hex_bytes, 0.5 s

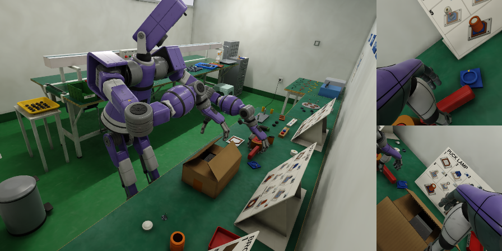R 157 476 849, 0 100 0, 96 0 -29, 90, tips 15 -6 124, 21 99 126, 4 99 125, -12 100 121. L 449 659 1038, 0 100 0, -79 0 61, 62, tips 15 -9 125, 21 -86 125, 4 -85 126, -13 -86 122. Base. Camera 1522, 4 46 89, 100 -8 0

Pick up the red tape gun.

8008008008008008001078008008008008008008008008008008008008037FF96B8008008005B9800800800800800800800800800800800800800800800
